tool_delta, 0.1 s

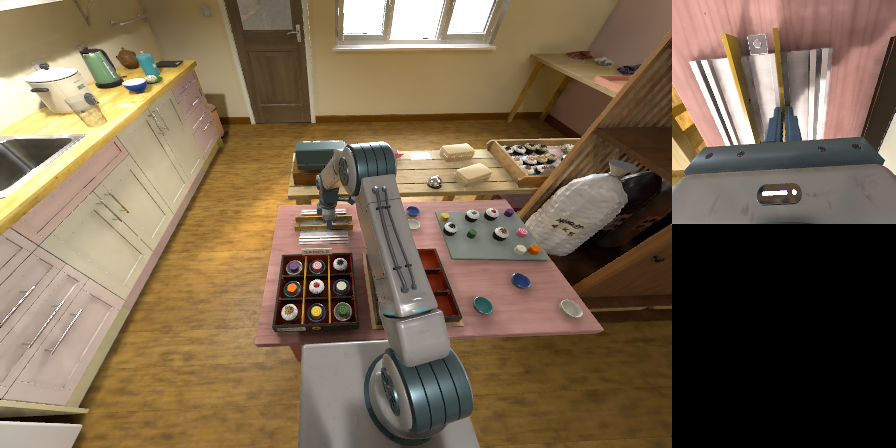R -28 733 643, 0 100 0, 4 0 -100, 3. Base. Camera 1570, 0 75 66, 100 0 0

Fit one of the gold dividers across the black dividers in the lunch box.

R501502470500500500497 B500500500
